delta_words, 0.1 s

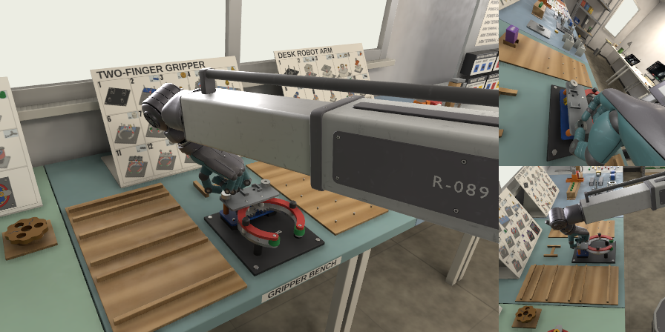R -31 443 677, 1 100 1, 100 0 -3, 0, tips 18 33 104, 19 63 104, 7 32 70, -8 29 64, -17 31 57. Base. Camera 510, 2 48 88, 100 -5 0

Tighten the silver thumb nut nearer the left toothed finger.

R down 1 near 1 ccw 7 open 1t500499500i500501500m500500501r500500501l500500501 B500500500
